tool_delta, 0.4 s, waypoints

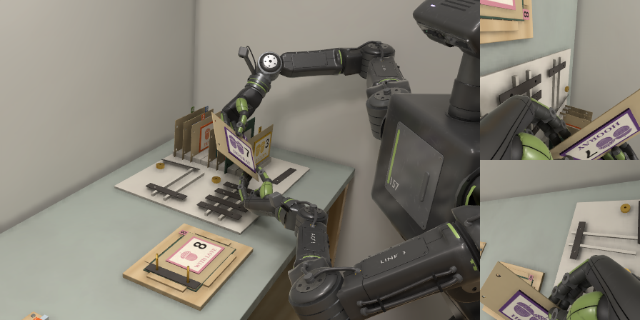R 21 478 1176, 7 45 -89, -81 55 21, 0, tips 15 41 124, 23 53 125, 6 52 125, -10 42 56, -22 42 51. L 68 550 1095, -17 -39 90, 76 -64 -14, 17, tips 14 -31 125, 24 -63 126, 6 -63 126, -10 -40 66, -22 -39 59. Base. Camera 1528, 3 42 90, 100 -7 0

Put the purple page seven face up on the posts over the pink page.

R501500500t501515494i498492497m500492496r500500501l500500500 L500500507500500500483t501490500i500511500m500510500r500500500l500500500 B500500500
